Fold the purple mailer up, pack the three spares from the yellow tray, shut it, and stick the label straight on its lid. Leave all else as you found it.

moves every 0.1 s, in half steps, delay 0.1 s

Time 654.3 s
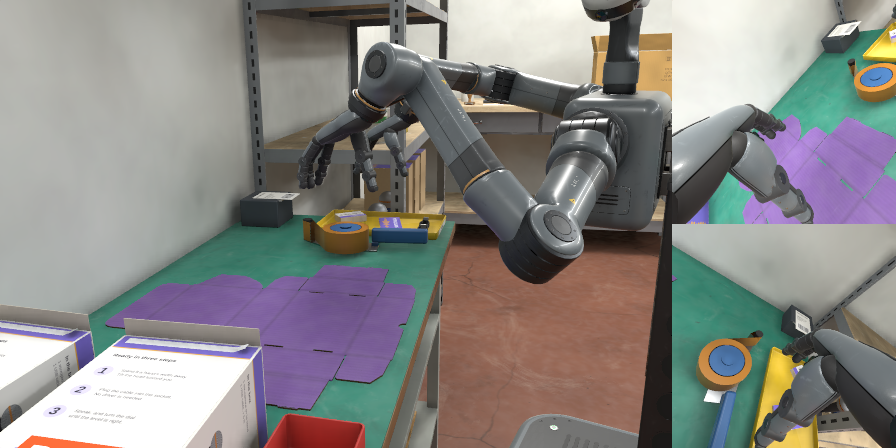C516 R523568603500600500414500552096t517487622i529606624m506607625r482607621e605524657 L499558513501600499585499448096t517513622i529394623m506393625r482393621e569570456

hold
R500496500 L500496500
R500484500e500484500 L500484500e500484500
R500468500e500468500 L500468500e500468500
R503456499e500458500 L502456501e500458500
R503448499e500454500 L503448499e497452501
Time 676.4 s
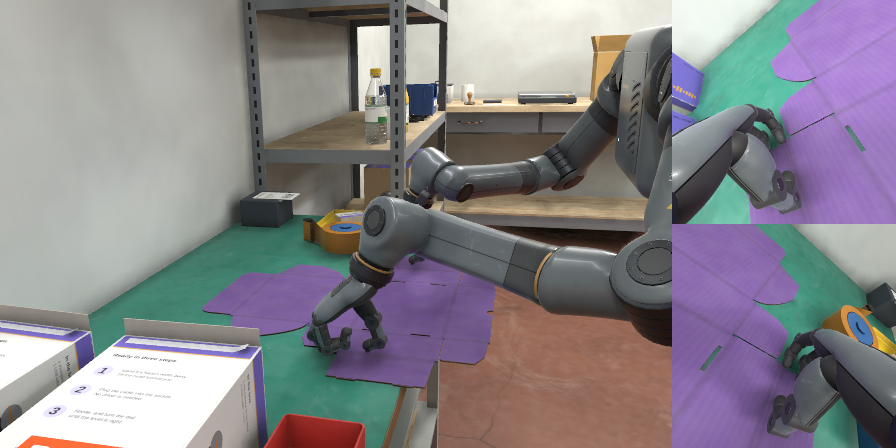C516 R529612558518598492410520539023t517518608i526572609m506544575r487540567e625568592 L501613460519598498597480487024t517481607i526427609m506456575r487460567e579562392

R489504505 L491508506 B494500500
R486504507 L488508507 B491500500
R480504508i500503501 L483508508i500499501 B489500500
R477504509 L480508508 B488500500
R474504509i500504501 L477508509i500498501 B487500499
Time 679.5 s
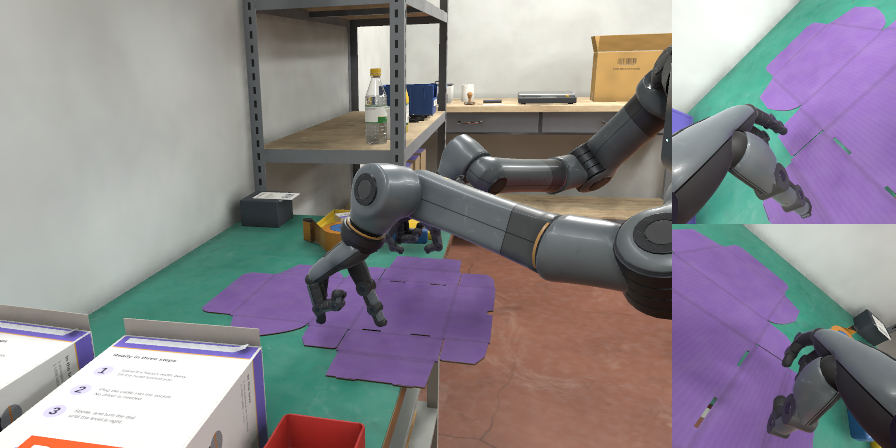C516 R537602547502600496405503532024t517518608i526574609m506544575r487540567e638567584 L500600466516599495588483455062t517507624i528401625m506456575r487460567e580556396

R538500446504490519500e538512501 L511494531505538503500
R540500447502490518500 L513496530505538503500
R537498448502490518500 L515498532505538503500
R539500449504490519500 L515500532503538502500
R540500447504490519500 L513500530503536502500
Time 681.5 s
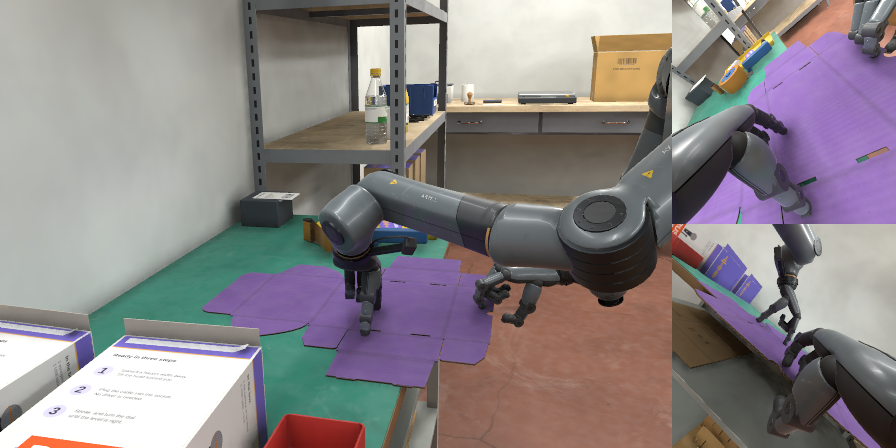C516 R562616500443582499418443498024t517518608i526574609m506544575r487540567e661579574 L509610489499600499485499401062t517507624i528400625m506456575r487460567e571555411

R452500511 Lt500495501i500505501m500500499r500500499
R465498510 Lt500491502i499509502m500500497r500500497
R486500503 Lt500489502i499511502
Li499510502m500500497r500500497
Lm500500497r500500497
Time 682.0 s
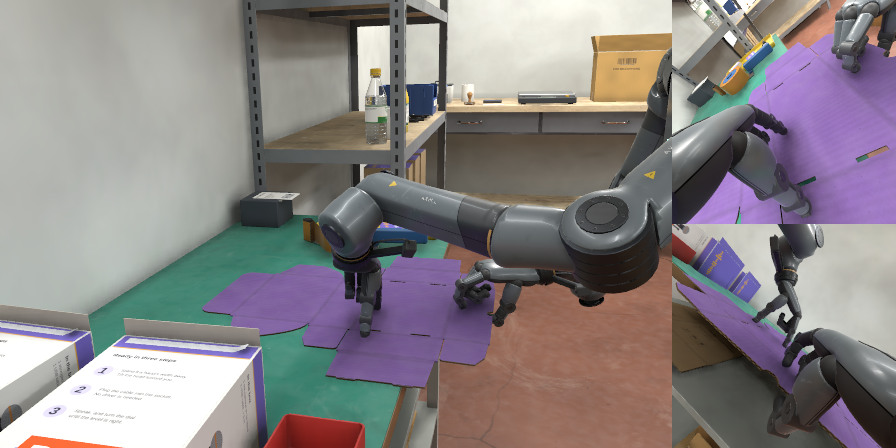C516 R555615501443582499418443498024t517518608i526574609m506544575r487540567e657580573 L509610489499600500485500401061t517506624i528401625m506456572r487460564e571555411

Li499510502m500500497r500500497
L499524497
R494502501 Lm500500497r500500497
R493504503
hold
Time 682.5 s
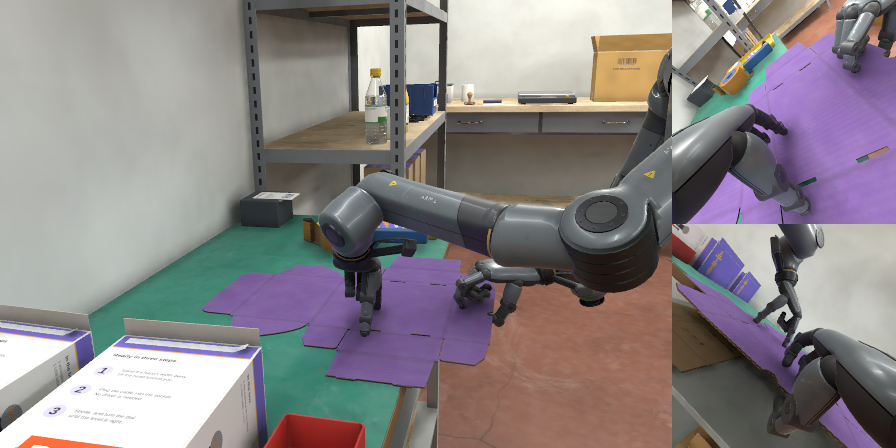C516 R555615501443582499418443498024t517518608i526574609m506544575r487540567e657580573 L509610489499600500485500401059t517505624i528402626m506456569r487460561e571555411

Lm500500497r500499498
hold
hold
R494486501500506500500 Lm500499498r500499499
R493470503501510498500e497504491
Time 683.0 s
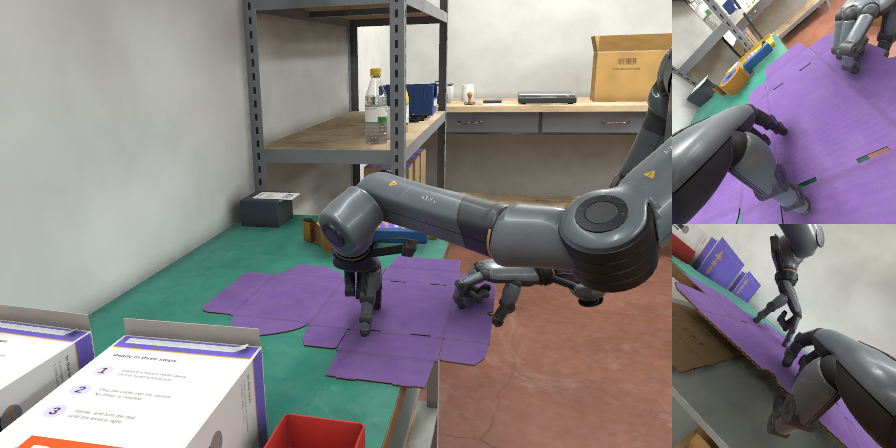C516 R555615501443582499418443499024t517518608i526574609m506544575r487540567e657579573 L509610489500600500485500401059t517504624i528402626m506456565r487459558e571555411

R490462501501508491500e490504493
R487462501498504484500e484502494
R481460504498502482500
R475462505499500480500t501503499
R467466507500500478500
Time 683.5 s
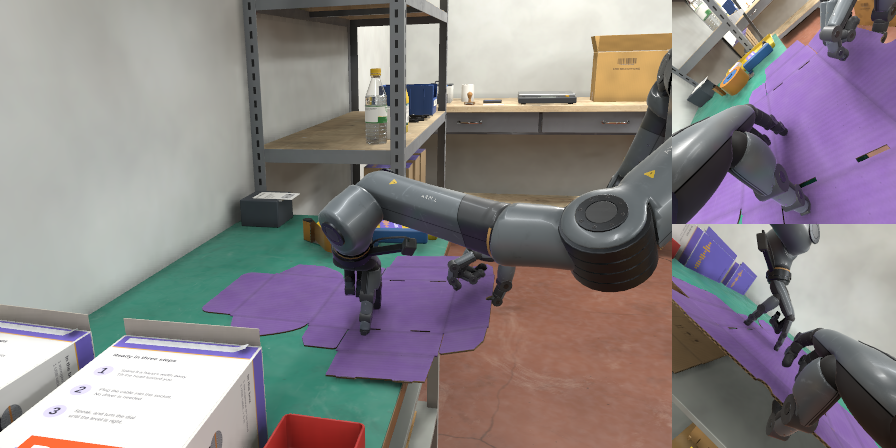C516 R552605502454589501411454503027t517516609i526574609m506544575r487540567e653580571 L509609489499600500485500401060t517504624i528402626m506455564r487458557e571555411

R460470509502500479500t500504498
R455474511501500481500
R451482513499500480500t500505498
R447488515499500480500
R446494517500500478500t500505498e444484494
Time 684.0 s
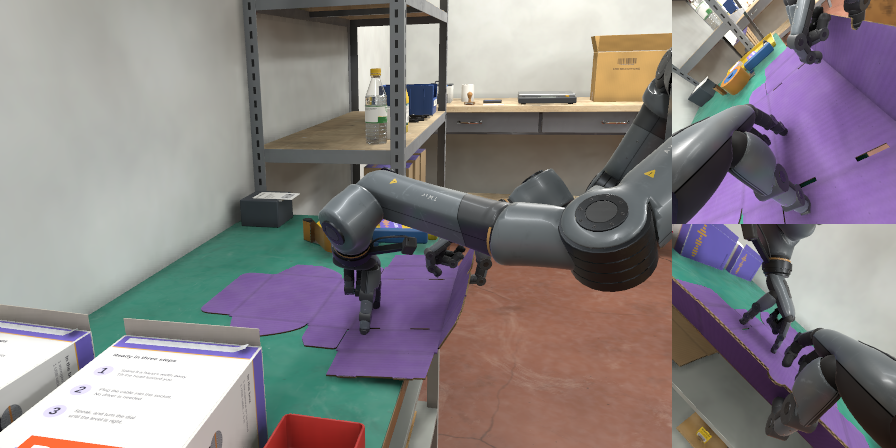C516 R543599505471596501404470503026t518516608i526574609m506544575r487540567e641579569 L509609490499600500485500401059t517504624i528402626m506455564r487458557e571555411

R447502515499500480500t499506498e444482494
R447508515501502481500
R448514516500502486500t499506498
R455518513499500490500
R469516511
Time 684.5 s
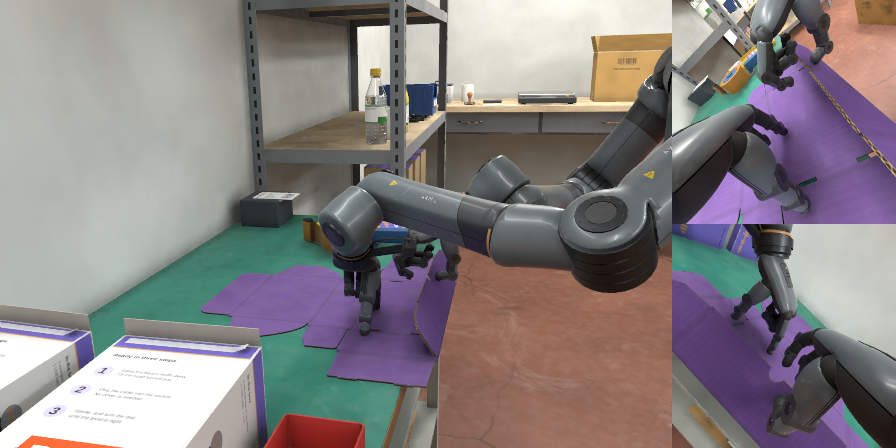C516 R533601508484599500401484503024t517519606i526574609m506544575r487540567e631575567 L509610489499600500485500401059t517503624i528402626m506455564r487458557e571555411

R485510504499500497500
Rt499503500
Rt499503501
R497504505501498503500t499499501i500503500
R522494510500486507500t500492508i501508506 Lt500493501i499508501r500499499
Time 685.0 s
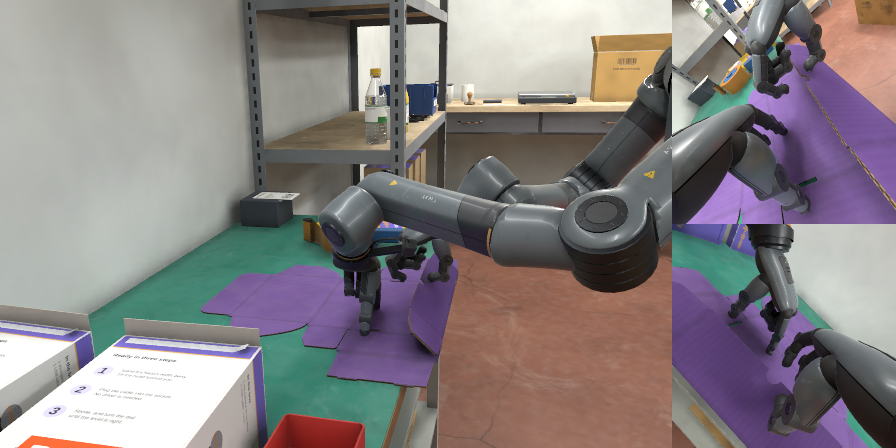C516 R531602508486599500401486503023t517520607i526574609m506544575r487540567e629575566 L509610489499600500485500401059t517503624i528402626m506455564r487458557e571555411

R548486515500474514500t499483515i501513514
R566492513499468516500t500484515i500508512
R574504511498466513500t501490509i500503507 Lt500494501
R577524515497466508500t501498503i500502503e583476567 Lt500495501i500507501
R572534526497468505500e577464568 Lt500496501i500505501m500500501r500500501
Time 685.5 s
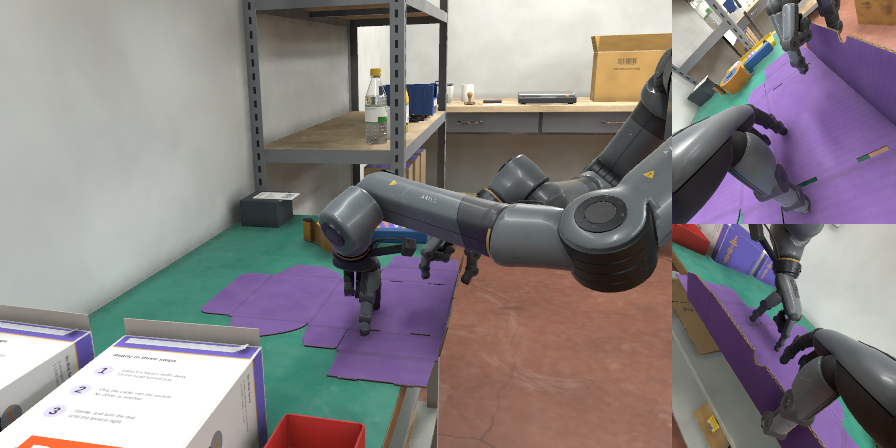C516 R547600511475597495406474478046t517503623i527586623m506544575r487540567e644574579 L509610490499600500485500401059t517504624i528402625m506455564r486457556e571555411

R550520548498472503500 Lt500497501i500504501m500501502r500501502
R527500568499476502500t499500499 Lt500499500m500501503r500501503
R515496579498478499500 Li500503501m500501503r500501503
R510502576498478499500 Lt500495501i500507501
R491492554499478497500 Lt500493501i500508501m500499500r500500499
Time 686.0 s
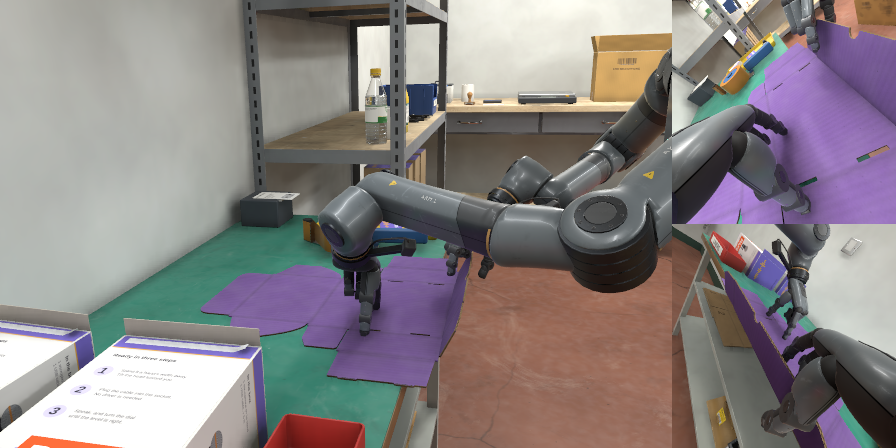C516 R558603526474596487415471456046t517504623i527589624m506544575r487540567e659559597 L509610490499600500485500401059t517504624i528402626m506456567r487458560e571555411

R470480531502478494500 Lt500494501m500499498
R456474512506476492500 Lt500495501i500506501
R452474499506474492500 Lt500497501i500505501m500500499
R452476485506474492500 Lt500498501i500504501m500501501r500500501
R456478473507474490500 Lt500499500i500503501m500501503r500501502
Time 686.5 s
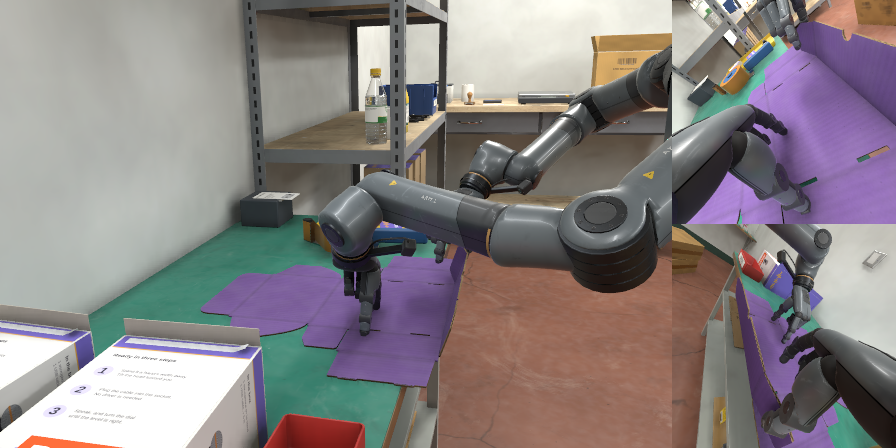C516 R550597531482597485426477437047t517503622i527589624m506544575r487540567e647537607 L509610490499600500485500401059t517504625i528402625m506455565r487458558e571555411

R461482457508472491500t500501500 Lt500498500i500504501r500501503
R468488447507470493500 Lt500496501i500506501r500500501
R478498442507472493500t501502500e428478471 Lt500495501m500500499r500499499
R489504440507472493500 Lt500496501
R501512441509472494500
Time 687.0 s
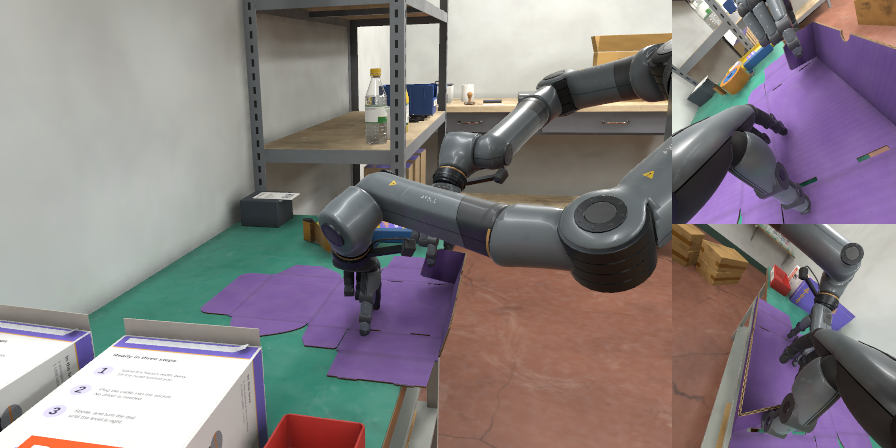C516 R543594517493599490446487417047t517503622i527589624m506544575r487540567e622527600 L509610490499600500485500401058t517504625i528402625m506456567r487458560e571555411

R512520443509474494500t500502500
R520524448505482496500 Li500505501
R522526459504490498500 Lt500497500
R516518477501494498500t501501500
hold
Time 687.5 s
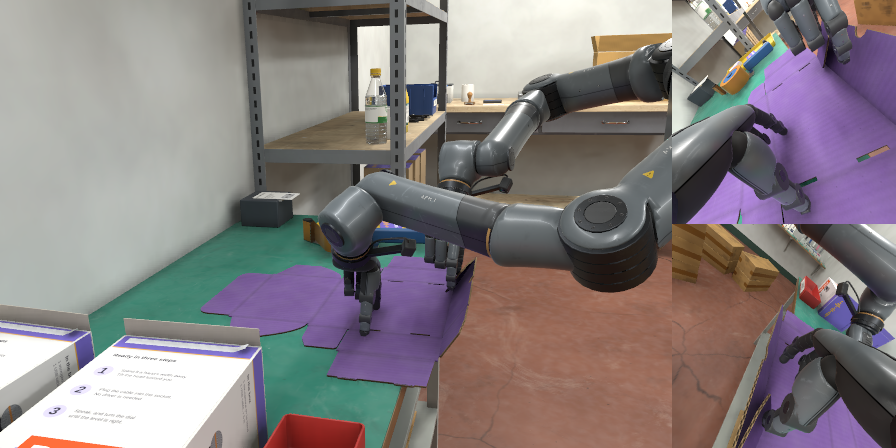C516 R548599505497600494459493409046t516504622i527589624m506544575r487540567e615529595 L509610490499600500485500401059t517504624i528402625m506456567r487458559e571555411

Lt500498501i500504501m500500501r500501501
Rt501500500 Lt500499501i500503501
R495500504t501501498i500498496 Lt499500500i500502500m500500503r500501502
R486488517t500505492i499492489 Lt500499500i500503501r500500503
R478474533t500511485i499489485 Lt500494501i500508501r500500502
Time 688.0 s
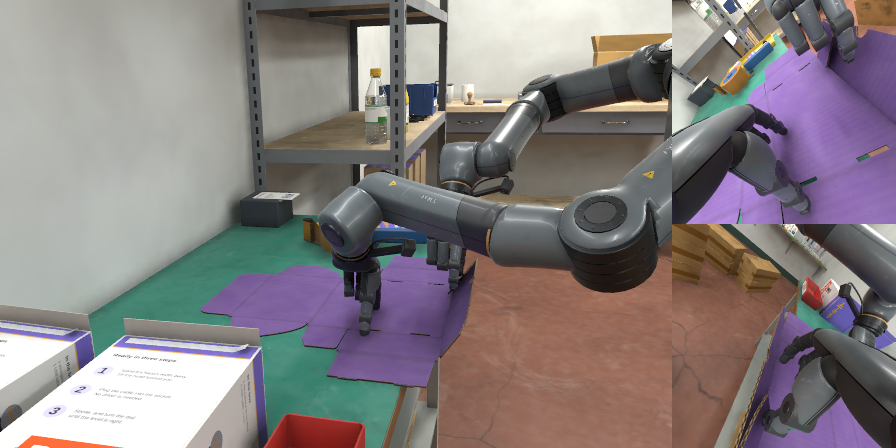C516 R548599505497600494460493409044t517505621i527587622m506544575r487540567e615530595 L509610489499600500485500401058t517504625i528401625m506456569r487459561e571555411

R483468547t500511488i499490489 L503524495t500488502i499514502m500500499r500500499
R488472554500502500500t500505497i500500499 Lt500487502i499515502m500500497r500500497
R469486568500504500500t501506500i500494498m500500498r500500498 Lt500489502i499513502
R446504582497506501500t501515495i499484494m500500497r500500497 Lt500492501i499510501m500500497r500499497
R431512589497508501500t502520491i498479489m500500497r500500497 Lt501494501i500508501m500500497
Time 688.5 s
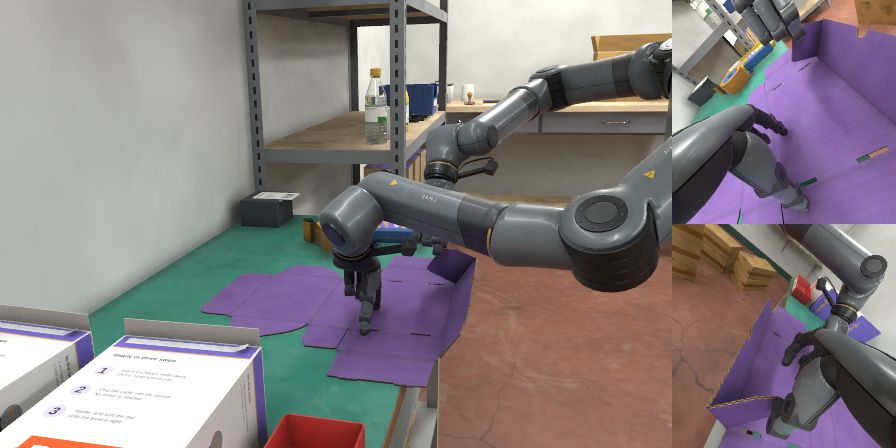C516 R541592520496600493458492410025t517518611i526575610m506544574r487540566e619524599 L509610490499600500485500401056t516502625i528403625m506456567r487459559e571555411

R430514588497508501500t500496498i501504500m500500502r500500502 Lt501495500r500499498
R430522583497508501500t499491501i501510504e484512487 Lt501497500i500506501m500499498
R430530581497508501500t499488503i501513505 Lt501498500i500504501m500499500
R426536578499508502500 Lt501499501i500503501m500500502r500500502
R430546573499508502500 Lt501500500i500502500m500500504r500501503
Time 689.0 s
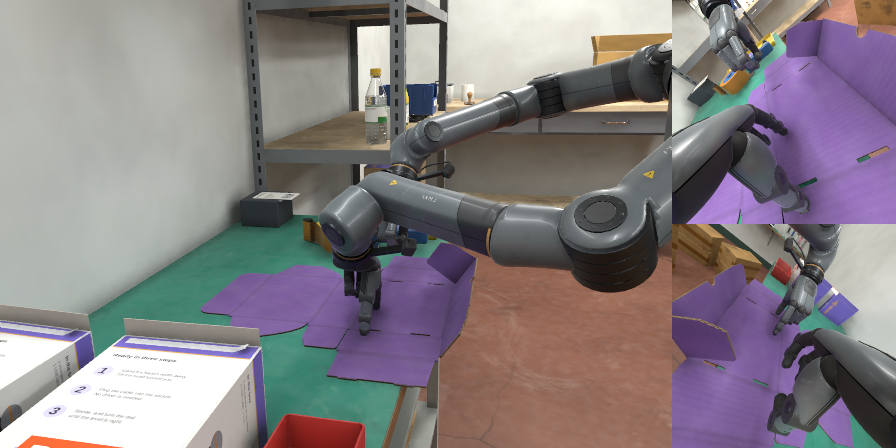C516 R523598543495599490451489413022t517520607i526573609m506544575r487540567e617528597 L509610490499600500485499401058t516503624i528402625m506455564r487458557e571555411

R442564558 Lt500501500i500501500m500501504r500501504
R459578540 Li500502500m500500504r500501503
R478562519 Lt500501500i500501501m500500503r500501503
R491536503 Lm500500503
R494516494 Lt500502499r500500502
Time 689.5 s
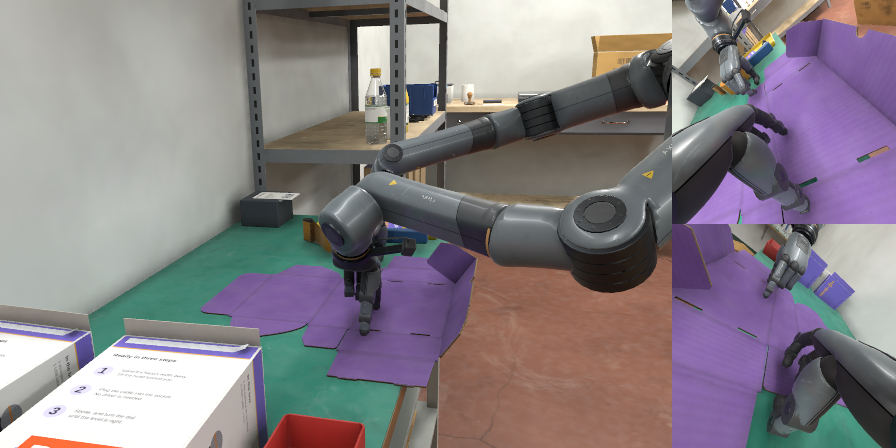C516 R512613554494599489449488415024t517519607i526574609m506544575r487540567e608539585 L509610490499600500485500401058t517503625i528402625m506456570r487459562e571555411

R494510487 Lt500501500i500502500m500500502
R492510480 Lt501496501i500506501m500500499
R491510477 Lt501494501i500508501m500500497r500500497
Rt500500501 Lt501495501i500506501
R494510487 Lm500500497
